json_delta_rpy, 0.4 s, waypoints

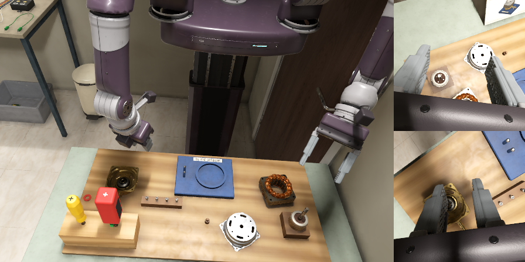R 363 -246 188, -31 15 -94, 40 92 1, 34. L 493 193 292, 60 -37 -71, -52 -85 0, 73. Base. Camera 867 -122 800, -68 4 -73, -2 100 7

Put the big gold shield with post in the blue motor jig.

{"right": {"position": {"x": 29.7, "y": -85.4, "z": -84.7}, "rotation": {"roll": -1.4, "pitch": -1.2, "yaw": 23.0}, "grip": 0.22}, "left": {"position": {"x": 0.0, "y": -0.3, "z": 0.0}}, "base": {"forward": 0.1, "left": 0.1, "turn_left": 0.0}}
